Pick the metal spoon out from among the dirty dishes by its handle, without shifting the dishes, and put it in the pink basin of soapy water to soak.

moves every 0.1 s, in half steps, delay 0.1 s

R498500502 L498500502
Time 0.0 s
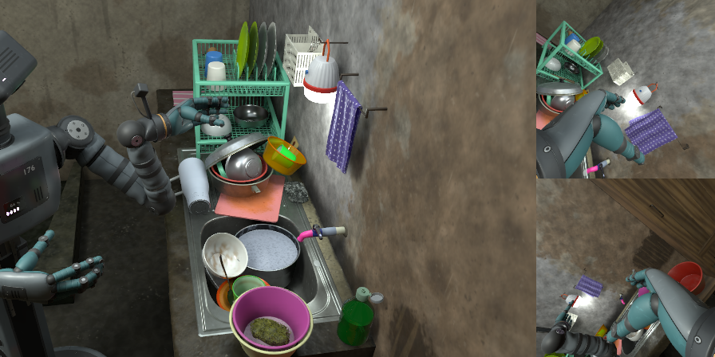C535 R422669427548496588588510453096t515488623i521606624m504606625r487607622l472604602e337723408 L484646527600498498498498400096t515512623i521394624m504394625r487393622l472396602e445711520

Lm500502500
Li498500500m500519499r500511501l500502501
Li496500500m500544485r500542494l502524507
Li495500500m502555462r502563467l506554496
Lm502541456r503551448l507561468
Li498500500m502518469l505539455
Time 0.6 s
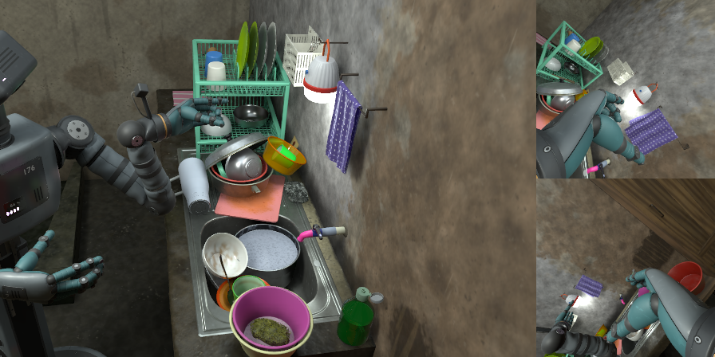C535 R422670427548496588588510453096t515488623i521606624m504606625r487607622l472604602e337723408 L484646527600498498498498400076t515512623i517395624m505447599r488450603l476437606e445711520

Ll501511465
Lm500501494l500499484
Li500501500m500500495r500499495l500499494
L502508500502500500500t500494501i500506501l501500497e490514498
L508522498506502500500t500489501i500511501e476532506
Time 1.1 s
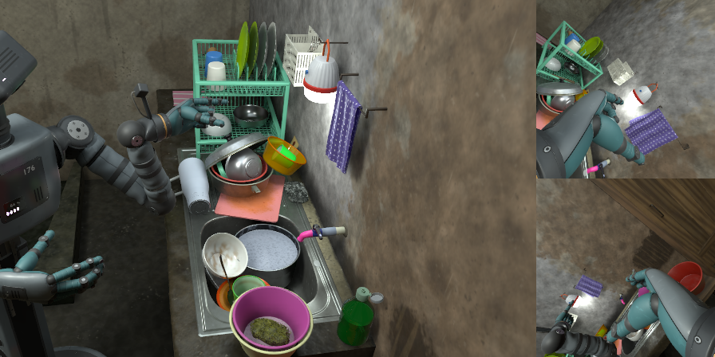C535 R422670427548496588588510453096t515488623i521606624m504606625r487607622l472604602e337723408 L484647527600498498498498400069t515511623i516397624m506457574r490460567l479461560e444712520

L518544496512504498500t500488501i500515501
L526568496518506498500t500487500i500514500
L528586496522510498500t500487500i500513500
L526598496526516500500t500487500i500513500
L520600498526520500500t500487500i500512500
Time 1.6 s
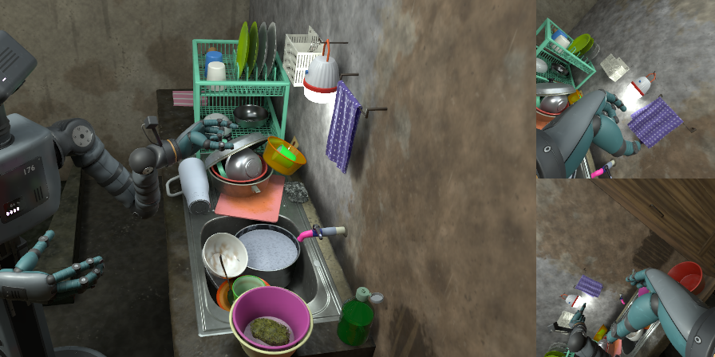C535 R422670427548496588588510453096t515488623i521606624m504606625r487607622l472604602e337723408 L491664525600497491492514401041t515492624i516417625m506457574r490460566l479461560e431725533

L514598498526522502500t500489500i500512500
L508594498524526504500t500490500i500510500
L504588500524528506500t500491500i500504500e426480596
L502582502522528506500t500496500i499501500e438468586
L500578504520528508500t501493499i501510498m500500499r500500499l500499499
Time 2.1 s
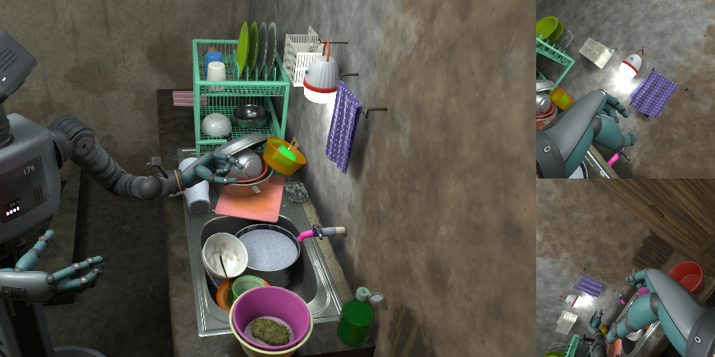C535 R422669427548496588588510453096t515488623i521606624m504606625r487607622l472604602e337723408 L494690524595505468468537412018t515476624i516431625m506457574r490460566l479461560e406729562

L496574504520528508500t500499500i500502500m500500501
L494568504518530510500t500495499i500504499m500500501
L494562504518530510500t501486497i501511497m500500498r500500498l500500498
L494560504518530510500t500498500i500501500m500499500r500500501l500501500
L494558506518530512500t500493499i500506499m500500498r500500499l500500499
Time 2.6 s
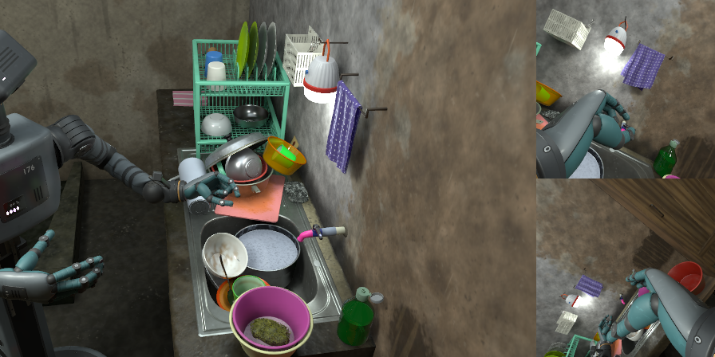C535 R422669427548496588588510453096t515488623i521606624m504606625r487607622l472604602e337723408 L493710524581520445442547433002t516466623i516442623m506457573r490460565l479460558e393717578

L494554506518528512500t499508502i499491502m500500502r500500501l500500502
L492552504516528512500m500500501l500500501
L492548504516530514500
L492546506516530514500
L492546504516528514500
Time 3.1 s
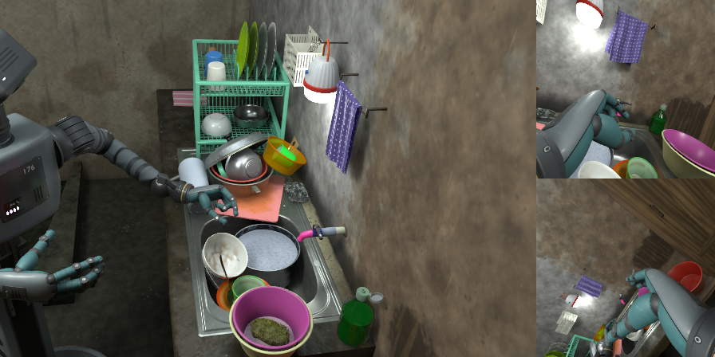C535 R422669427548496588588510453096t515488623i521606624m504606625r487607622l472604602e337723408 L491726525559540429421547461012t515472624i516434625m506456574r490460566l479461559e390709585

L492544504516528516500i499500500
L492540504516528516500
L492538504516528516500
L492536502516528518500e526492506
L492532500516528518500e540476516
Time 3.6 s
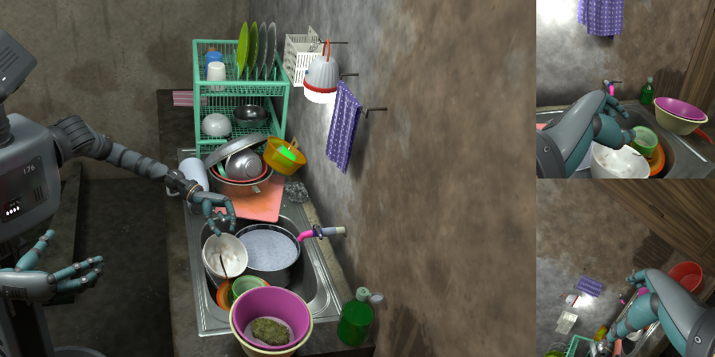C535 R422669427548496588588510453096t515488623i521606624m504606625r487607622l472604602e337723408 L488739526531558425408537490013t515473625i515434625m506456574r490460566l479461559e389712583

L494530498518528516500
L494526496518528516500
L496522494518526518500
L496518494518524516500
L496512492516524514500
